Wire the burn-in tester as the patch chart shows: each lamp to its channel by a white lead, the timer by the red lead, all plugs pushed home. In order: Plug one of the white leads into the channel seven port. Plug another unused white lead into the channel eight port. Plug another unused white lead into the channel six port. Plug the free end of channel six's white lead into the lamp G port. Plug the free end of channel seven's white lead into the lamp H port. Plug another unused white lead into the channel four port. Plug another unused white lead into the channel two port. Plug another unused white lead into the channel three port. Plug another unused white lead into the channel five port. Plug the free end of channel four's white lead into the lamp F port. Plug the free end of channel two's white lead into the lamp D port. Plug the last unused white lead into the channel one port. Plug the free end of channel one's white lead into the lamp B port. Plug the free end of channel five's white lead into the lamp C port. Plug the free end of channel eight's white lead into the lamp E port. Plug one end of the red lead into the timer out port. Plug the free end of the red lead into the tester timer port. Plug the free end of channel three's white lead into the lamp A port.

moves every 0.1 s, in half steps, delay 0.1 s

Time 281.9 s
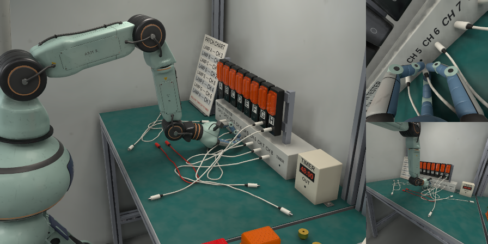C523 R548668583593530522478591466005t500486644i505503644m490506645e471564557

R510500504
R510500504i474485477m529483476
R511500502
R512502503
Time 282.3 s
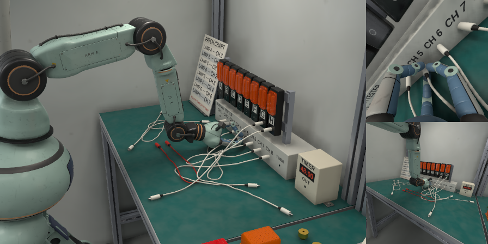C523 R549668584593529522479592466005t500486644i506502644m491506645e471565557

R517504506
R519504507
R519504507
R521504508
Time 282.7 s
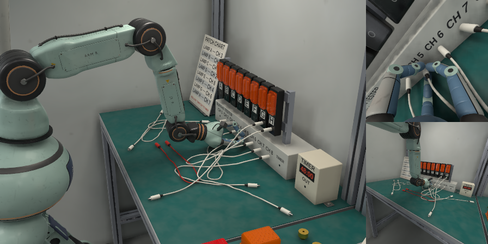C523 R552667584593528521480592467000t500489643i502499641m497507642e471566557

Rt500517490i478489481m521483480
R509504508i478491482
Rt500491504i507508506m494497505
hold
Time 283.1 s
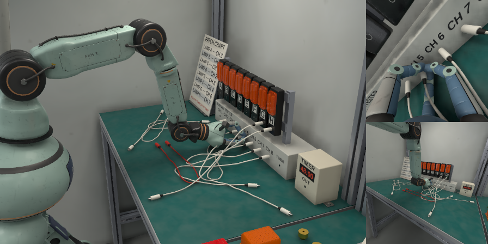C523 R552668584593529521479592467000t500489642i502499641m499508643e471566557

R509504508499498502500
R510506506500492500500m502494500
R514508504500488500500m503494500
R517506506
